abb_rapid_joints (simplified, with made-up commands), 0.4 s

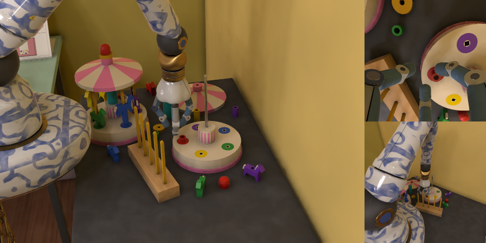R joints 5 41 23 118 -26 27 71, 443 111 81, -2 5 -100, 82 -57 -5, 32, tips 0 -24 147, 21 12 147, -21 12 147. Torso joints 570. Base. Camera 313 -905 759, 12 83 -55, 98 -18 -4
MoveAbsJ [5.0,40.5,22.9,117.9,-26.3,27.1,71.3], v10, fine, tool0;
g_MoveTo 32.2;
Set_thumb [0.0,-24.1,146.8];
Set_index [20.8,12.1,146.6];
Set_middle [-20.9,12.1,147.1];
Set_torso [570.3];
Set_base [0.0,0.0,0.0];

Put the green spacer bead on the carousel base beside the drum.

MoveAbsJ [-2.2,40.8,18.1,117.8,-14.0,26.7,96.6], v100, fine, tool0;
g_MoveTo 32.7;
Set_thumb [0.0,-24.3,146.8];
Set_index [21.1,12.5,146.6];
Set_middle [-20.8,12.0,147.0];
